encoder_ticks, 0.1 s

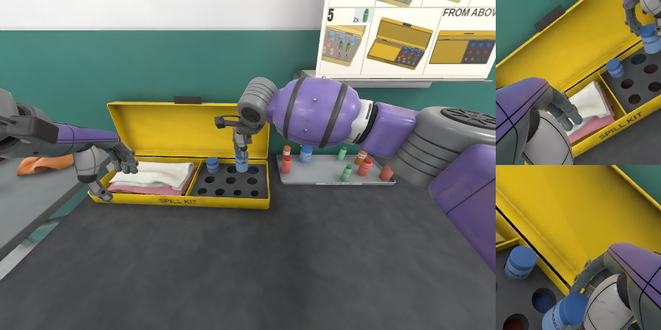R joints 123 19 -88 82 -118 69 -127, 638 20 116, 0 0 -100, 97 25 0, 36, tips 16 20 124, 24 70 125, 6 71 126, -10 43 56. L joints 129 79 -74 136 -103 84 -124, 434 252 193, 0 0 -100, -100 1 0, 60, tips 15 -9 124, 21 -84 125, 4 -84 125, -13 -85 121. Torso joints 344. Base. Head 0 38. Camera 196 0 417, 79 0 -62, 0 -100 0
3453,2260,1052,2980,702,2836,609,36,16,20,124,24,70,125,6,71,126,-10,43,56,3518,2947,1205,3598,870,3005,642,60,15,-9,124,21,-84,125,4,-84,125,-13,-85,121,344,0,0,2048,2047,2480

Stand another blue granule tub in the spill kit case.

3445,2200,1054,2885,708,2802,564,21,16,30,123,24,67,124,6,65,124,-10,43,56,3518,2948,1205,3598,871,3005,642,60,15,-9,124,21,-84,125,4,-85,125,-13,-85,121,344,0,0,2048,2047,2480
